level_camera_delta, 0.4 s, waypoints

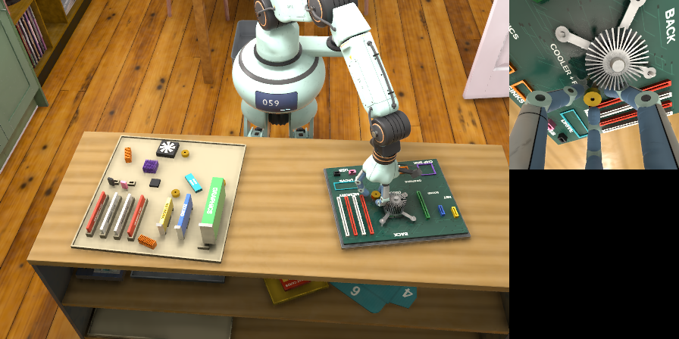R 293 1123 919, -1 100 0, -74 0 -67, 33, tips 0 -24 147, 21 12 147, -22 12 146. Base. Camera 1176, -3 74 67, 100 4 0

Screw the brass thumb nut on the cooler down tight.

R500500500500501500488t500503500i492496500m506496500 B499500500
